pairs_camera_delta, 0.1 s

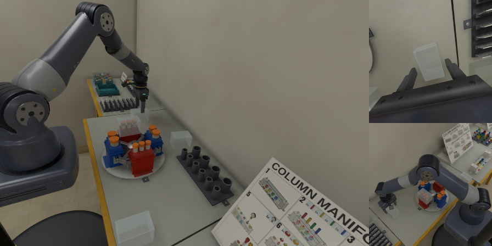R -259 -90 1041, -15 85 50, -53 -49 69, 75. Base. Camera 1363, 15 -85 -50

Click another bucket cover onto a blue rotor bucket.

position x=-3 y=+16 z=+8 rotation rx=+0.2 ry=-0.3 rz=-0.4 | base forward=+0 left=+0 turn_left=+0.0
